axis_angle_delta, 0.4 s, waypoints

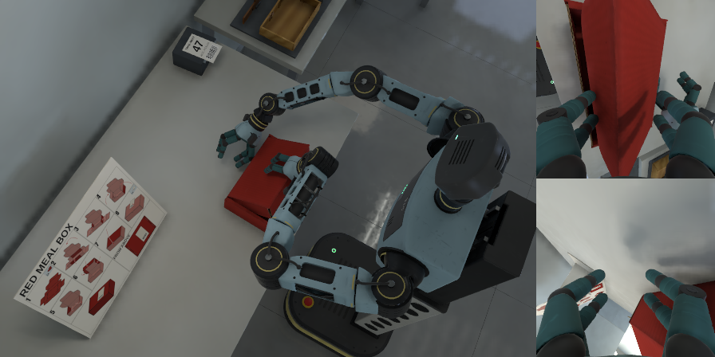R 616 -29 53, 24 71 -66, -82 -21 -53, 52, tips 19 -34 131, 19 34 131, -19 34 131, -19 -34 131. L 430 -16 153, 39 -2 -92, 92 -4 39, 79, tips 19 48 131, 19 -47 131, -19 -47 131, -19 48 131. Base. Camera 327 604 1594, 9 -38 -92, -87 -47 11

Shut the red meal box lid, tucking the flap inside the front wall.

right position: 0.0 0.0 0.0; rotation: -0.04 -0.81 -0.58 0.1; gripper: 5.2; thumb: 0.0 0.0 0.0; index: 0.0 0.0 0.1; middle: 0.0 0.1 0.1; ring: 0.0 0.0 -0.1
left position: -2.5 0.2 3.1; rotation: -0.23 -0.97 -0.06 0.5; gripper: 9.2; thumb: 0.0 0.5 0.0; index: 0.0 -0.8 0.0; middle: 0.0 -0.6 0.0; ring: 0.0 0.5 0.0
base: 0.0 0.0 0.0
